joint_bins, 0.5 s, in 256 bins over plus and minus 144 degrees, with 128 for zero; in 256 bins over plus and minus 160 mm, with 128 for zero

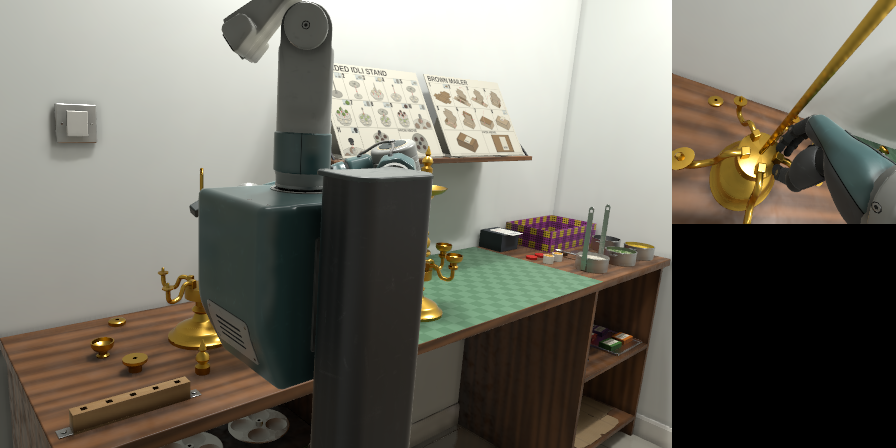R joints 109 50 -119 114 54 -60 97, 571 -146 143, 7 15 -99, 96 -28 2, 18, tips 14 30 124, 23 63 125, 5 64 125, -10 42 58, -22 41 53. Torso joints 679. Base. Camera -525 414 534, 75 -63 -21, -63 -77 5

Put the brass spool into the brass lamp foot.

131 129 128 128 131 128 126 56 128 127 128 128 129 128 128 128 128 128 128 132 128 127 131 127 128 128 128
